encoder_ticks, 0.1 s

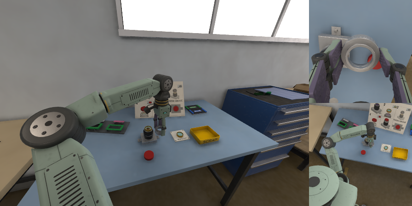R joints -44 117 77 100 61 97 -164, 677 -98 121, 1 1 -100, -97 -22 -1, 56. Torso joints 573. Base. Camera 247 -12 476, 90 -11 -42, -13 -99 0
1545,3384,2919,3185,2742,3156,185,56,573,0,0,2048

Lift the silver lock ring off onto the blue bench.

1555,3346,2932,3259,2770,3118,220,50,573,0,0,2048
